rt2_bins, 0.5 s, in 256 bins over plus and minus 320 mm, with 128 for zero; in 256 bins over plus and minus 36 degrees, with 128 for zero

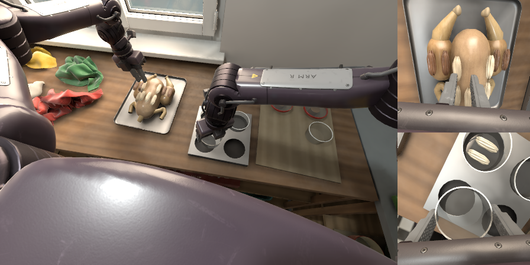R 400 78 103, 10 9 -99, 67 -74 1, 86. L 545 441 121, 1 -21 -98, 4 -98 21, 21. Base. Camera 117 26 661, 44 16 -89, 34 -94 0

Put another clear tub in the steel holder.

0 127 135 122 128 129 135 70 129 132 122 127 128 137 206 128 128 128
